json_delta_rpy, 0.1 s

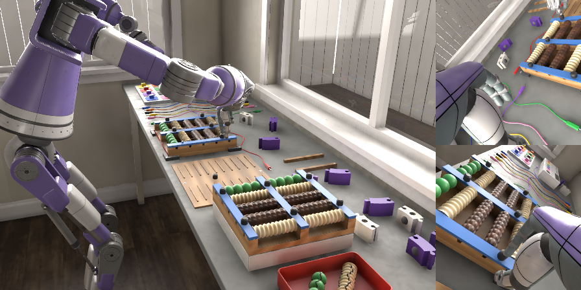R 501 -80 72, 0 1 -100, 0 100 1, 14, tips 15 26 125, 15 66 125, 6 43 74, -10 41 66. L 349 359 195, 0 0 -100, -86 51 0, 61, tips 15 -9 124, 21 -85 125, 4 -85 125, -12 -85 122. Base. Camera 41 -1385 611, 29 87 -39, 95 -32 -1

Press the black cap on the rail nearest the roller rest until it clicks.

{"right": {"position": {"x": 0.3, "y": 0.3, "z": 1.0}, "grip": 0.17}}
